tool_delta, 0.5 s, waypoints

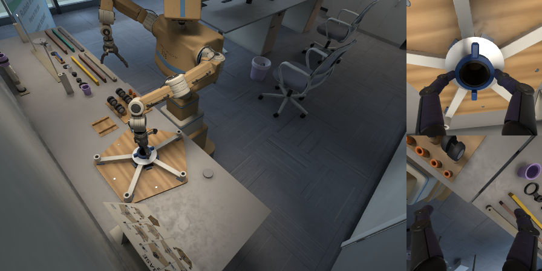R -519 879 1311, 0 100 1, -99 0 11, 126, tips 0 -85 140, 0 85 140. L -231 990 694, -1 100 0, 59 0 -81, 69, tips 0 44 146, 0 -42 147. Base. Camera 1067, 7 76 64, 100 -9 0

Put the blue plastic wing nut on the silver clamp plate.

R500500500t500499500i500500500 L501499502501500579485t500476496i500535491 B500500500
